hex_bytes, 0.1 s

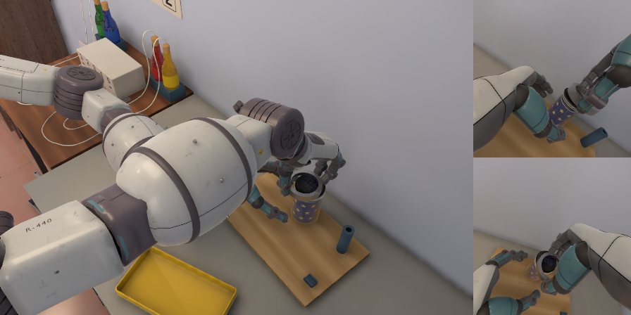R 141 650 531, -1 100 1, 89 1 46, 68, tips 22 14 154, 33 102 155, 9 102 154. L 109 733 555, 87 43 -23, -25 -1 -97, 91, tips 21 -2 153, 30 -114 155, 6 -114 154. Camera 809, 0 74 68, 100 0 0

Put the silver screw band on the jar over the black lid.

80480180080D7FA7FB8DD8008008008008008008008008007FF7FD7FE8018008003A5800800800800800800800800800
